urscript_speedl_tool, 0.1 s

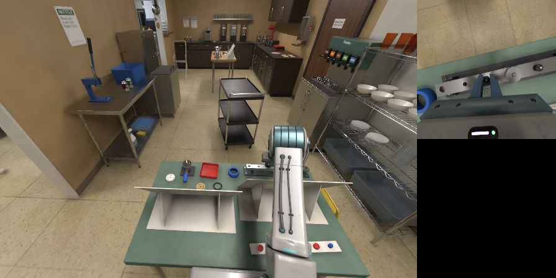R 368 726 689, 6 94 35, 98 1 -19, 15. Base. Camera 795, 0 61 80, 100 0 0

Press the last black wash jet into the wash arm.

speedl(in_tool([-0.005, 0.001, -0.002, 0.00, 0.00, 0.00]), a=5)
rq_move(186)
set_base([0.000, 0.000, 0.00])
